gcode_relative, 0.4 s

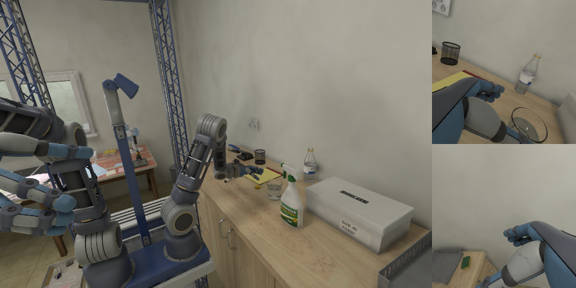R 627 -41 1456, 1 89 -45, 96 -13 -23, 81, tips 13 -10 103, 18 89 104, 3 90 105, -11 90 102. L 82 614 1045, 72 61 -34, 65 -76 0, 81, tips 13 10 103, 18 -89 104, 3 -89 105, -11 -90 102. Camera 882 20 1540, -87 39 -30, 43 90 -9

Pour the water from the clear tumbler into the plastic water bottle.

T1 G91 G1 X-0.1 Y0.4 Z0.1
T2 G91 G1 X-8.4 Y-0.5 Z-49.5 A0.0 B0.2 C-0.3 S80.6
